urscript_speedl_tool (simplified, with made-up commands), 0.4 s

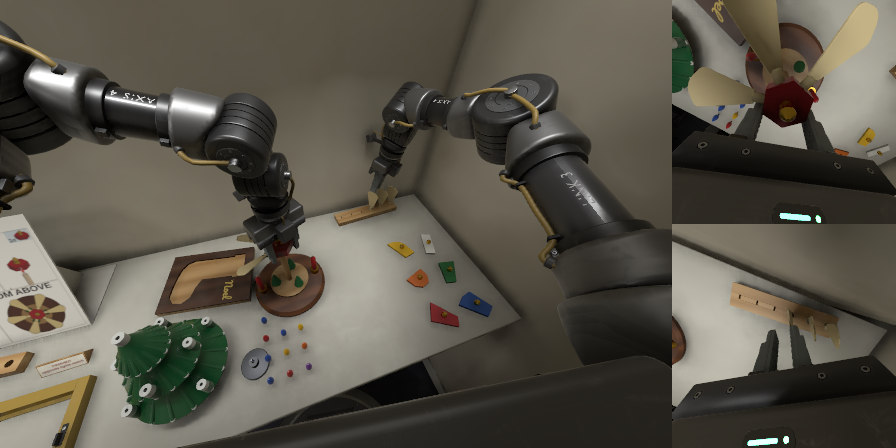R 135 472 606, -18 98 8, 62 5 79, 18. L -120 424 307, 0 100 0, 72 0 69, 51. Base. Camera 607, 0 74 68, 100 0 0

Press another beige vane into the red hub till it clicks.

right: speedl(in_tool([-0.001, 0.013, 0.006, -0.08, -0.01, -0.01]), a=5)
right: rq_move(214)
left: speedl(in_tool([0.000, 0.000, 0.000, 0.00, 0.00, 0.00]), a=5)
left: rq_move(158)
set_base([0.000, 0.000, 0.000])
